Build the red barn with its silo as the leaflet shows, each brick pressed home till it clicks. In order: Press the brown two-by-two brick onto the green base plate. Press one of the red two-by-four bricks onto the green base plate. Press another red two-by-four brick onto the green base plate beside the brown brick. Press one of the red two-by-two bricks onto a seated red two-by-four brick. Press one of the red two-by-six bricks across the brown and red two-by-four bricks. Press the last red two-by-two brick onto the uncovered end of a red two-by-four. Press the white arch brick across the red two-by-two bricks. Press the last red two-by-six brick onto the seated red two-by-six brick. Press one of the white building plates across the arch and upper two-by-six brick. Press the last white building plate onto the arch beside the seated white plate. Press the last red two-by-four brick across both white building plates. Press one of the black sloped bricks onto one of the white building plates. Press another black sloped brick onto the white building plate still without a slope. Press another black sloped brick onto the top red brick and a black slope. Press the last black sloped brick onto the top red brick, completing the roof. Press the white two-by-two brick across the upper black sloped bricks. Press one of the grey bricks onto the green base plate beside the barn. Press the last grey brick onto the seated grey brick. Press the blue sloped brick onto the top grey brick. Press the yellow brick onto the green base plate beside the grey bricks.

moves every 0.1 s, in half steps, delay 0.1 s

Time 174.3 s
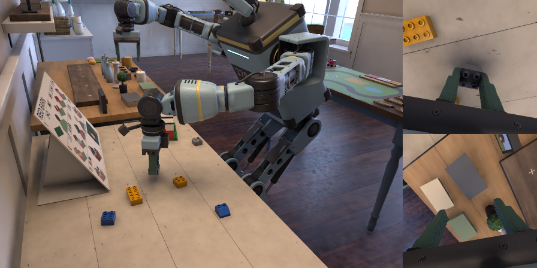C526 R418584607500600500401500490077e458540671 L464631459500600500505500600031e541568459

L477466591500526500500
L479470581500526500500
L480474577501528499500
L480474577501528499500
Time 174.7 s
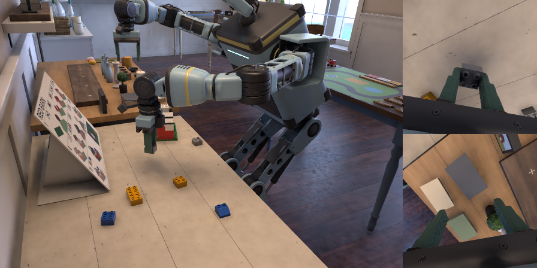C526 R418584607500600500401500490077e458540671 L459624477500600500525501597031e535564463

L477470588500534500500
L476466596500538500500
L476468602500542500500
L478470601500544500500
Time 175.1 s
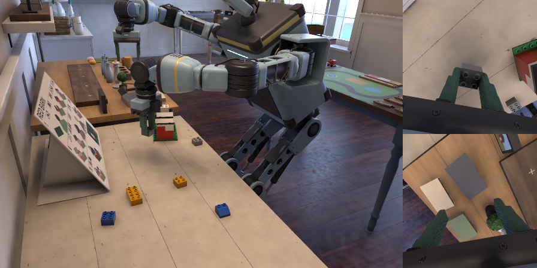C526 R418584607500600500401500490077e458540671 L454618497500600500549500587031e528562469

L480474588500542500500
L483478577500538500500
L484482578500536500500e468484545
L484484587500536500500
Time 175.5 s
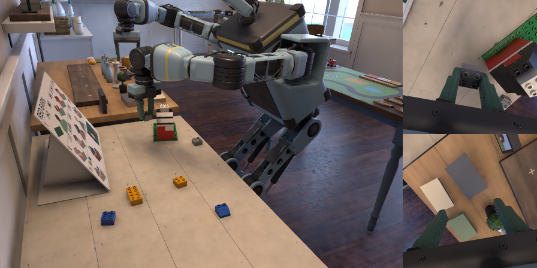C526 R418584607500600500401500490077e458540671 L450612515500600499573500568031e519559479

L486486596500532500500
L490492600500528500500
L495500588501518501500
L500510572501510501500
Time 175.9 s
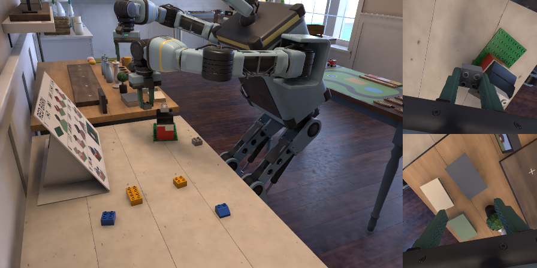C526 R418584607500600500401500490077e458540671 L448610536500600499587500549031e511557491

L513534566500514500500
L526560565500524500500
L537580553501532499500
L541586536501536499500
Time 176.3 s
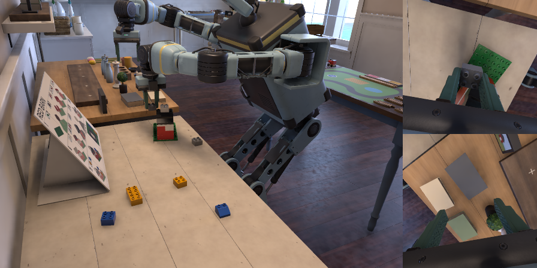C526 R418584607500600500401500490077e458540671 L451619550500600500593500537031e508561499

L536576522500532500500
L526556511500524500500
L515528505500512500500
L504510502500504500500
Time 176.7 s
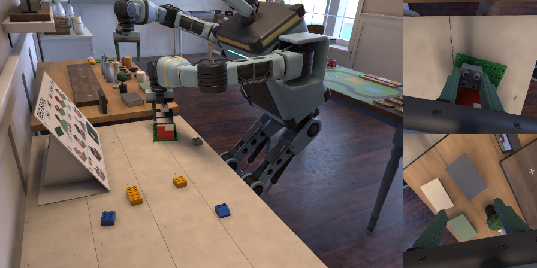C526 R418584607500600500401500490077e458540671 L458634554500600500599500517031e509569498

L500500500
hold
L500500500
L498504504503502500500
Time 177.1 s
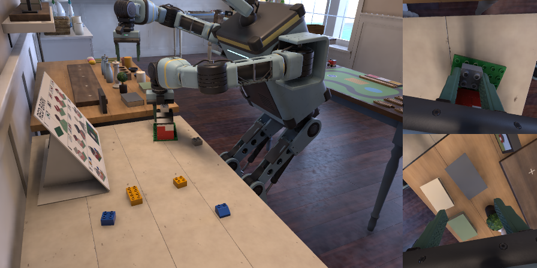C526 R418584607500600500401500490077e458540671 L458634555500600500599500516031e509570498

L497508508503504500500
L498510507
L499512501
L500514500
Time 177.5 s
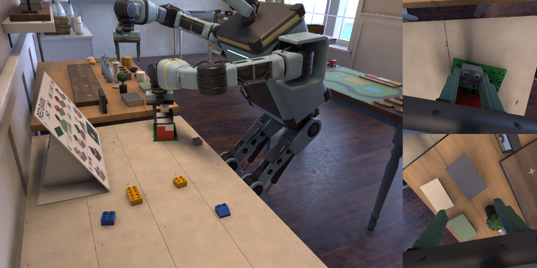C526 R418584607500600500401500490077e458540671 L458636556500600501599500514031e509571499

L500516500
L500524500
L500532500
L500534500
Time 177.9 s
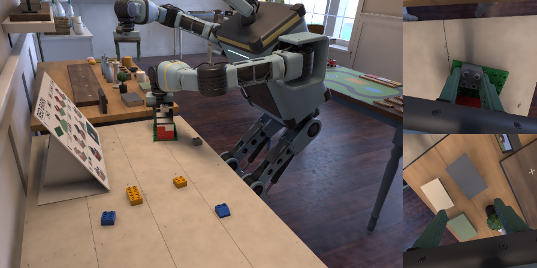C526 R418584607500600500401500490077e458540671 L458637556500600501599500515031e509572499

hold
L500522500
L500510500
L500506500
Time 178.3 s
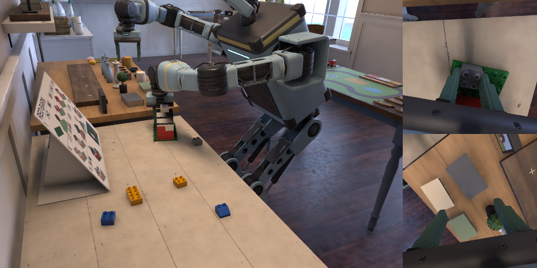C526 R418584607500600500401500490077e458540671 L458637556500600501599500515031e509572499

hold
hold
hold
L500506500500500500515
hold
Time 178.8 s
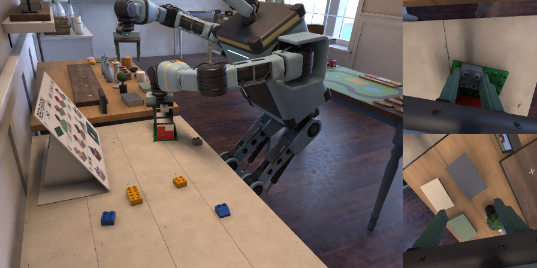C526 R418584607500600500401500490077e458540672 L458637556500600501599500515031e509572499

hold
hold
L500498500
L500476500
L500448500
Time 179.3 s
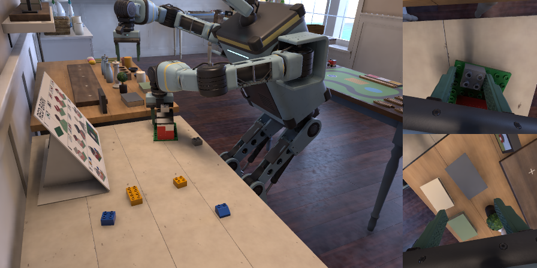C526 R418584607500600500401500490077e458540671 L458638556500600501599500515046e509572499

L500420500
L501404499
L500396500
L504402499499500499509e503442497
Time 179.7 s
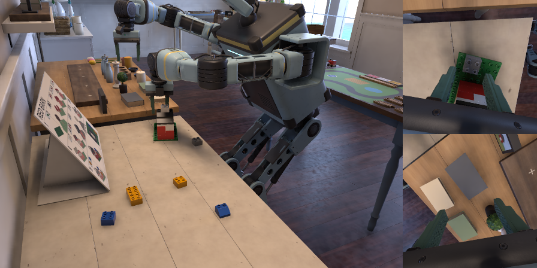C526 R418584607500600500401500490077e458540671 L458622556499600501599500514046e509564498

L519422494499498499500e509452486
L537448488500494500500e514466474
L561484481501490499500
L578516473500488497500
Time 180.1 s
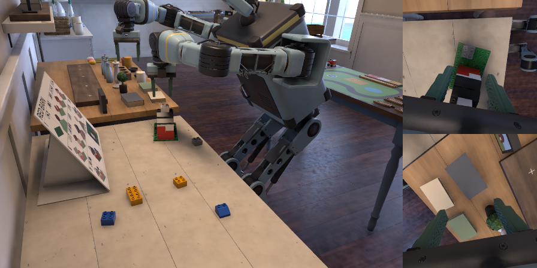C526 R417584607500600500401500490077e458540672 L462605554499600500599500516055e510554495

L588536469499488499500
L588540467500486500500
L585544456501484499500
L577546445500484497500
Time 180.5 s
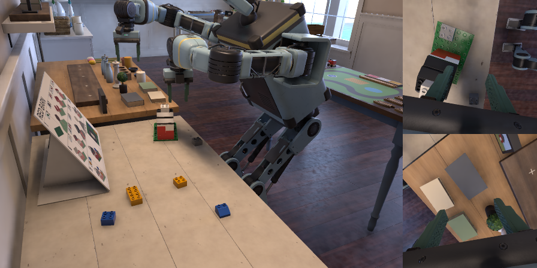C526 R418584607500600500401500490077e458540672 L479610548499600500597501526055e518556481

L563546433499486499500
L551546425499486499500
L539546417500486500500
L527542417500486500500e570516446
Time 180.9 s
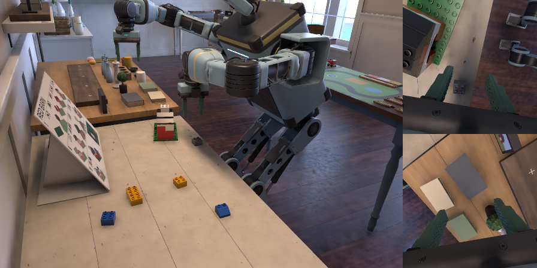C526 R418584607500600500401500490077e458540672 L494620534500600500593500536055e530562467

L517532429499488499500e556510461
L509522447499492499500e540508475
L504512472e522502486
hold
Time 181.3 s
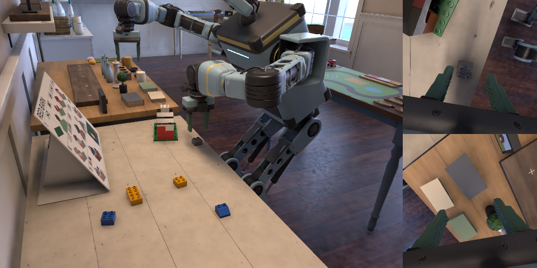C526 R418584607500600500401500490077e458540672 L498627519500600500590500544055e543565458

L499498499500500500500
hold
L499504499
L496518496
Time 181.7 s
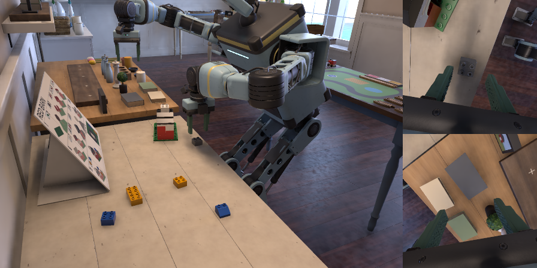C526 R418584607500600500401500490077e458540672 L498628518500600500589500545055e544565457

L495534491
L496542493
L499540496500498500500
L499530499
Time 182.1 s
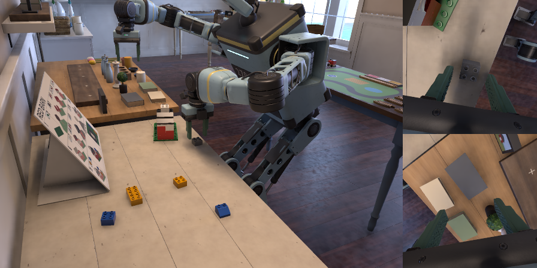C526 R418584607500600500401500490077e458540671 L497634517500600500589500545055e544568457

L500520500
hold
hold
L500500500500500500460
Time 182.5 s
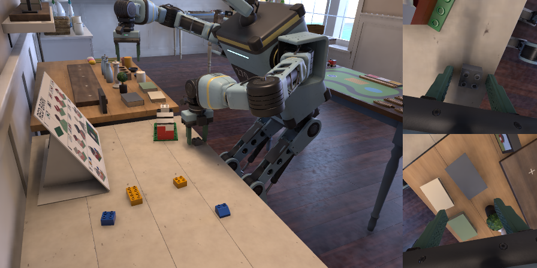C526 R418584607500600500401500490077e458540671 L497639516500600500589500545055e544571457

L500500500500500500460
L500500500500500500460
L500500500500500500462
hold
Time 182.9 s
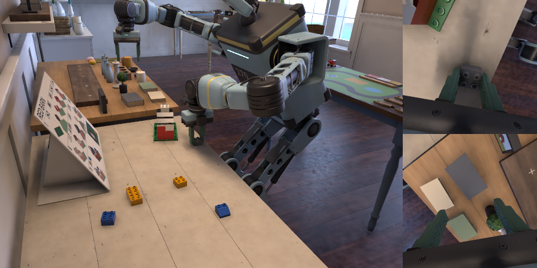C526 R418584607500600500401500490077e458540671 L497639516500600500589500545031e544571457

hold
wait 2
L492488524500504500500
L480476550500508500500
L471466572500512500500
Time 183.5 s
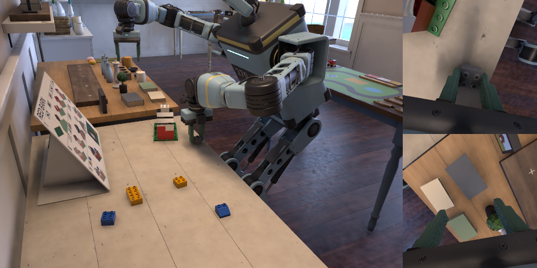C526 R418584606500600500401500490077e458540671 L496637520500600500590500544031e543571458

L466462582500514500500e429480553
L469466576500516500500e435478553
L472472565501514501500
L471476564501514501500
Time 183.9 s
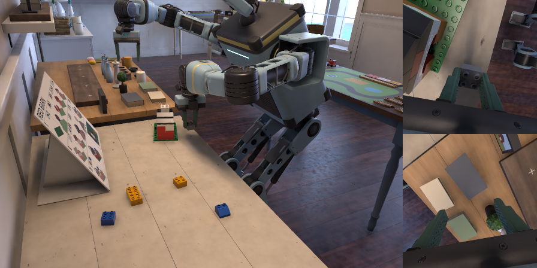C526 R417584607500600500401500490077e458540671 L489630536500600500594500534031e529567469

L468478566500516500500
L467484565500516500500
L466488558501514501500
L459494545501512501500
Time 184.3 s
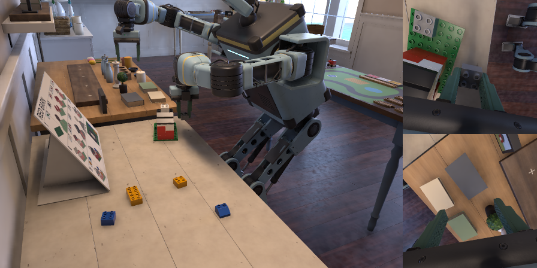C526 R417584607500600500401500490077e458540671 L482626549500600500597500523031e518566480

L447502531499510501500
L424510517499506501500
L409516506
L418514501501502501500
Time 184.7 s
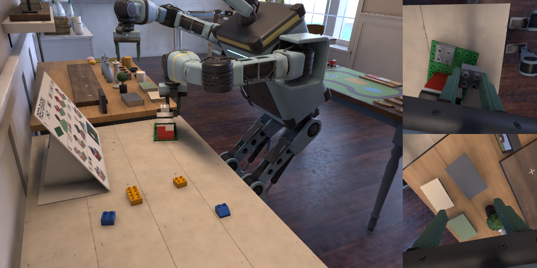C526 R418584607500600500401500490077e458540671 L469627555500600500598500517031e512566491

L441510500
L469506498
L490504498
hold
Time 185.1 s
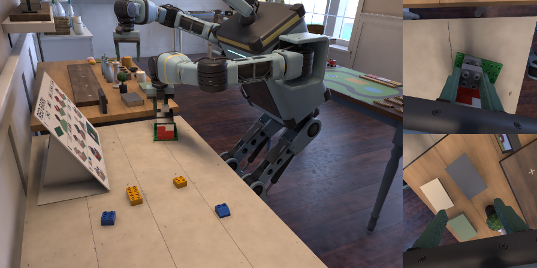C526 R418584607500600500401500490077e458540671 L458628555500600500599500516031e509568498

hold
L501504504500504500500
L501510507499508499500
L501512504499508499500
L501512501
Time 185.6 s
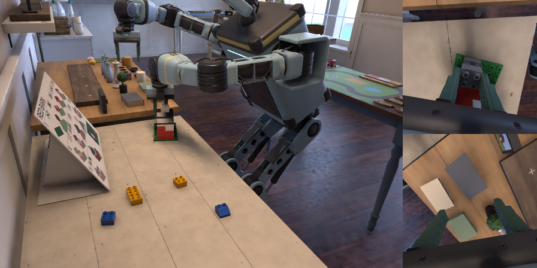C526 R418584607500600500401500490077e458540671 L458630556500600500599500514031e508568498

L500514500
L500516500
L500522500
L500532500
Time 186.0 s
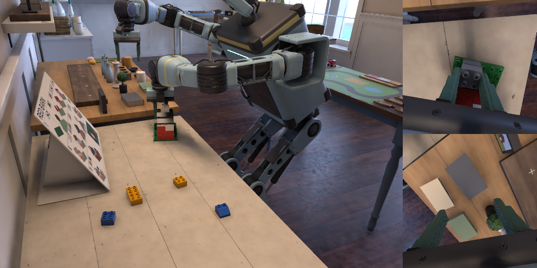C526 R418584607500600500401500490077e458540671 L459632556500600500599500512031e508569499

L500532500
L500534500
L500522500
L500508500
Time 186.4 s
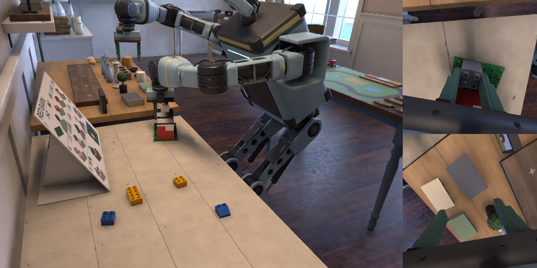C526 R418583607500600500401500490077e458540671 L458632556500600500599500512031e508570499

L500506500
L500504500
hold
hold
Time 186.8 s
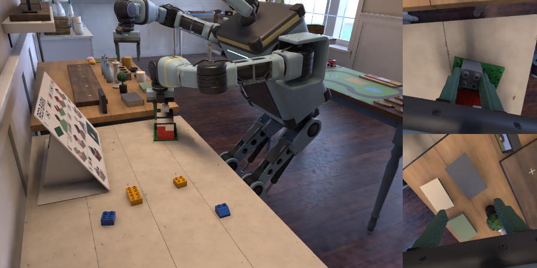C526 R418584607500600500401500490077e458540672 L458632556500600500599500512031e508570499

L500504500500500500515
hold
hold
hold
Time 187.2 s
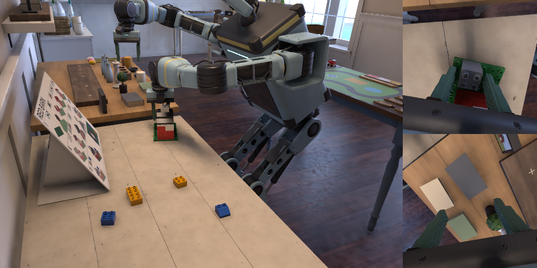C526 R418584607500600500401500490077e458540672 L458633556500600500599500512046e508570499

L500496500
L502472496
L502444490
L506420476e507450478
L510408464501498499500
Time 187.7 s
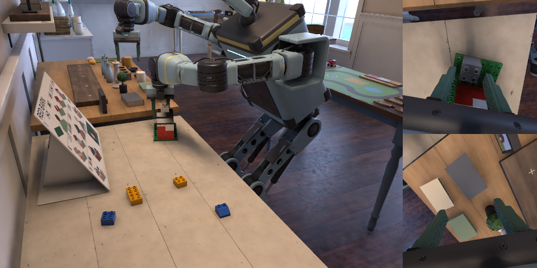C526 R417584607500600500401500490077e458540671 L459627555500600500599500512046e509567497

L517410447
L525428432500496500509
L528446421500496500500
L530466417499496499500
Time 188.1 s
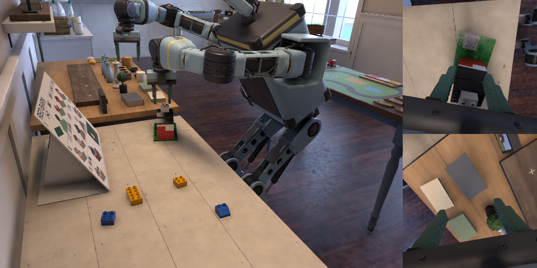C526 R418584607500600500401500490077e458540672 L462609544500600500599500514054e514557487

L530482422
L526492431500496500500
L530496422
L535500407500496500500
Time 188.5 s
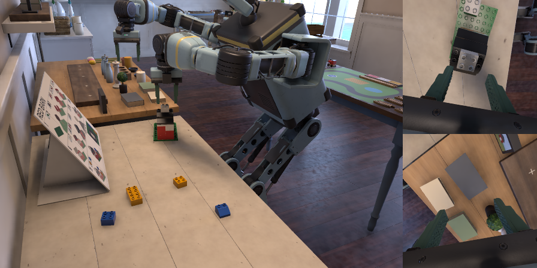C526 R418584607500600500401500490077e458540672 L469604528500600500599500516055e523555474

L539504400
L539508400500496497500e573500443
L537512410
L533514420500498500500
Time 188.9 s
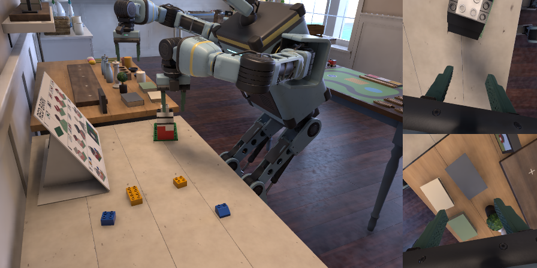C526 R418584606500600500401500490077e458540672 L477604507500600500598500519055e538556461

L531518427
L531518427500498500500
L534522418499496499500
L539524409
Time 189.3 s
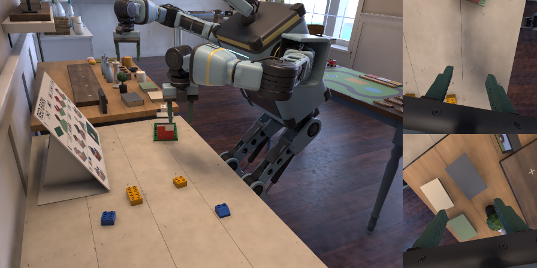C526 R418584607500600500401500490077e458540672 L484608491500600501598500520055e551558454

L541526404500496500500
L539524409500496500500
L533520422499496501500e555500486
L529518434499496501500
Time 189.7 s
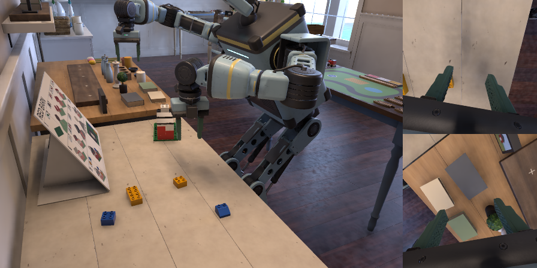C526 R418584606500600500401500490077e458540672 L492613471500600500597500523055e565561448

L529518428500494500500
L536524414499492499500
L539526406500492500500
L542528403500492500500
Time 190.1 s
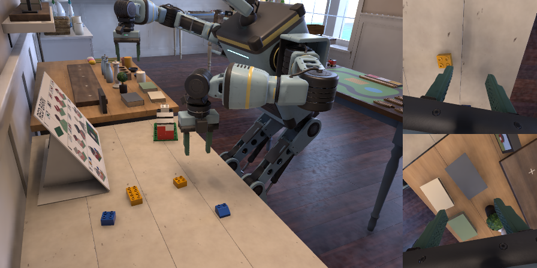C526 R418584607500600500401500490077e458540672 L499617455500600500596500527055e575562447

L542526403500490500500
L542526403497490500500
L541526404497490500500
L539526409500490500500
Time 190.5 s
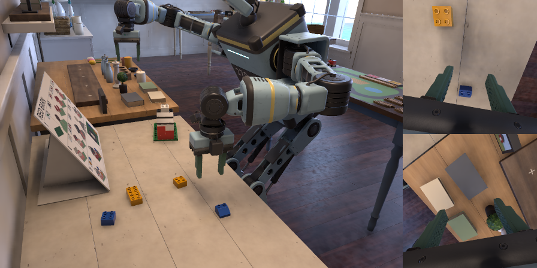C526 R418584607500600500401500490077e458540672 L509623434500600500594500534055e584564446

L531520424500490500500e508498500
L523516445499492501500
L512508471
hold
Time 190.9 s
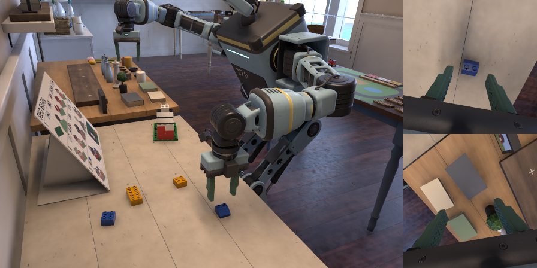C526 R418584606500600500401500490077e458540672 L515628418500600500592500540055e586564446

hold
hold
L501518501
L501536501
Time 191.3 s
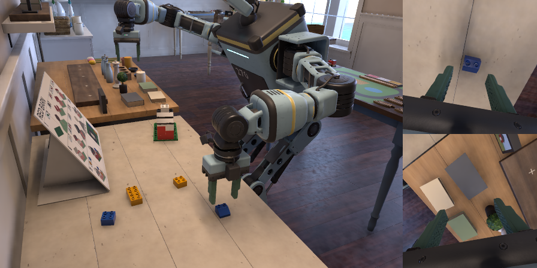C526 R418584607500600500401500490077e458540672 L516628417500600500592500540055e587565446

L501544501
L500538500
L500528500
L500520500
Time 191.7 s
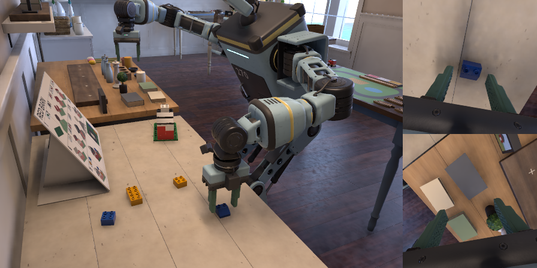C526 R418584607500600500401500490077e458540672 L516636417500600500591500540055e586567446

L499510501
hold
hold
L500500500500500500460
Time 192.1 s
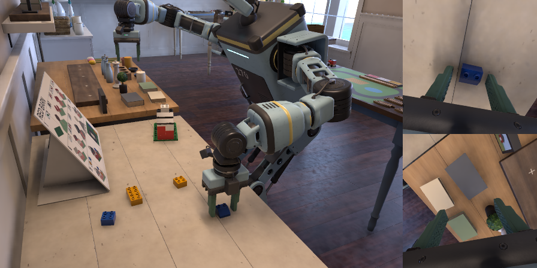C526 R418584607500600500401500490077e458540672 L516639417500600500592500540055e585568446

L500500500500500500460
L500500500500500500460
L500500500500500500469
hold
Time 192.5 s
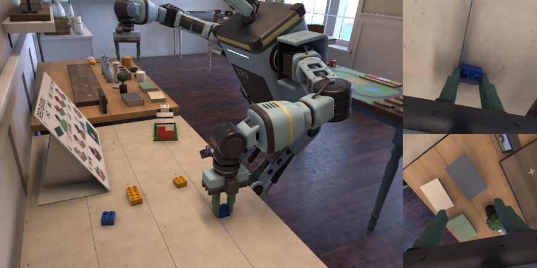C526 R418584607500600500401500490077e458540672 L516639417500600500592500540031e585568446

hold
L500472503
L497442508500496500500
L487426530500482500500
L477432555501468499500
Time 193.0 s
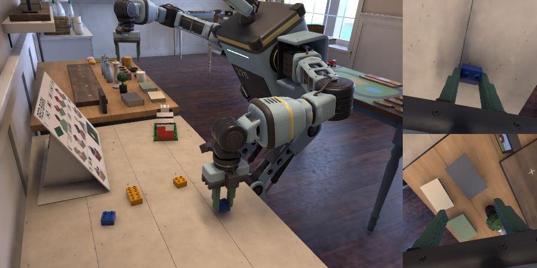C526 R418584606500600500401500490077e458540671 L516633418499600500591501541031e586566446

L467450578501454499500
L462468593501446499500e480486499
L461478600501442499500
L459480598500442500500
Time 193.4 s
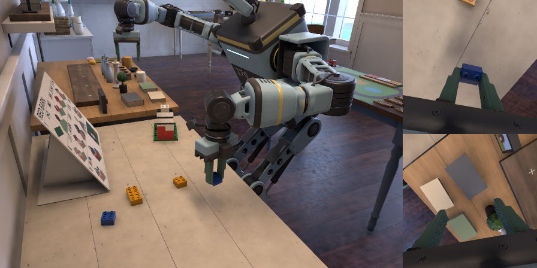C526 R418584607500600500401500490077e458540671 L510622433500600500574500567031e585563446

L459480598501442501500
L461480600503440500500
L461480600501440499500
L459480598501442499500
